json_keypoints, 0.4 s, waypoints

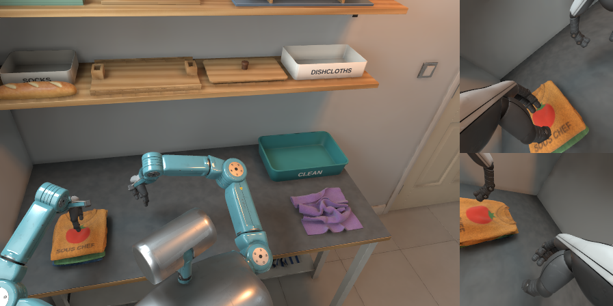R 582 -50 976, -18 4 -98, 98 6 -18, 42, tips 15 19 124, 21 75 125, 4 75 125. L 601 174 975, -19 0 -98, -93 31 18, 41, tips 15 -19 124, 21 -75 125, 4 -75 125. Base. Camera -271 249 1950, 59 -49 -64, -59 -81 7
{"right": {"points": [603.7, -55.0, 1094.0, 551.4, -51.6, 981.8, 611.9, -48.1, 970.6], "thumb": [14.8, 18.6, 124.0], "index": [21.1, 75.2, 125.2], "middle": [4.0, 75.1, 125.3]}, "left": {"points": [623.9, 174.3, 1092.9, 572.1, 183.7, 980.8, 629.3, 164.5, 969.5], "thumb": [15.2, -18.6, 124.1], "index": [21.3, -74.9, 125.0], "middle": [3.8, -75.1, 125.1]}, "base": [0.0, 0.0, 0.000]}

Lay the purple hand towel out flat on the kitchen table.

{"right": {"points": [598.5, -134.3, 1105.3, 542.9, -135.8, 994.6, 602.6, -127.1, 981.7], "thumb": [15.0, 18.2, 124.1], "index": [21.1, 74.6, 125.4], "middle": [4.0, 75.4, 125.4]}, "left": {"points": [597.9, 130.7, 1104.6, 542.6, 133.6, 993.9, 601.7, 124.2, 981.0], "thumb": [15.4, -18.9, 124.1], "index": [21.3, -74.3, 125.2], "middle": [3.8, -75.3, 125.1]}, "base": [0.2, 0.0, 0.000]}
